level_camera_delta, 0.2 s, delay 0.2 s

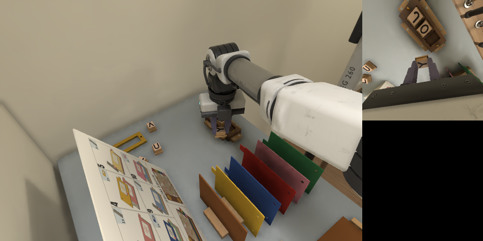R 73 481 451, 0 100 0, 100 0 6, 26. Base. Camera 1350, -6 70 72, 100 8 0

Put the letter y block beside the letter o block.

R531512543500447499474
